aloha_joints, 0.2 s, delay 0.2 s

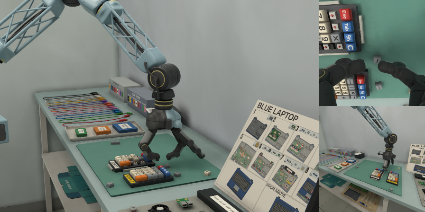R joints 11 45 -37 101 36 48 -48, 590 -419 37, -1 1 -100, 95 -31 -2, 22, tips 0 -24 158, 30 124 157, 0 21 161, -30 125 157. Torso joints 438. Camera -206 -1581 561, 54 81 -24, 83 -56 -1
[0.199, 0.791, -0.654, 1.755, 0.623, 0.833, -0.839, 0.14, 0.000, -0.024, 0.158, 0.030, 0.124, 0.157, 0.000, 0.021, 0.161, -0.030, 0.125, 0.157, 0.438]

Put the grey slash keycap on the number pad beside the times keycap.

[0.213, 0.816, -0.642, 1.723, 0.632, 0.829, -0.834, 0.14, 0.000, -0.024, 0.158, 0.030, 0.125, 0.157, 0.000, 0.022, 0.160, -0.030, 0.124, 0.157, 0.438]
